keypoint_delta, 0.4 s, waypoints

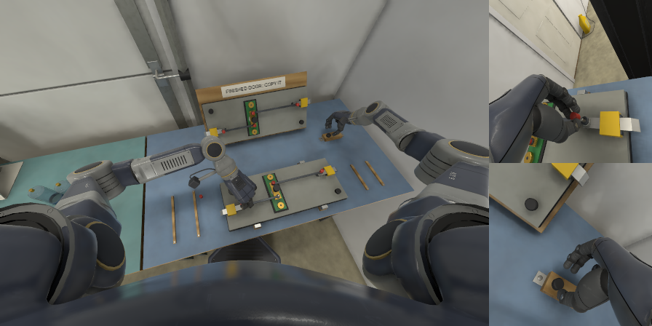R 428 628 546, 0 100 0, -26 0 97, 34, tips 15 22 124, 24 71 125, 7 71 126, -10 40 66, -21 40 59. L -9 590 173, 7 100 -6, -70 9 71, 5, tips 15 -35 124, 23 -56 125, 6 -54 126, -10 -43 56, -22 -41 51. Base. Head 0 60. Camera 691, 0 87 50, 100 0 0

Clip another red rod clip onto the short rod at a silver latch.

R501500500498500504500500496t500500500i500500500m500500500r500500499l500500500 L500510500504500496496500504t499492498i499504499m500505498r500500500l500500500 B500500500 E500499
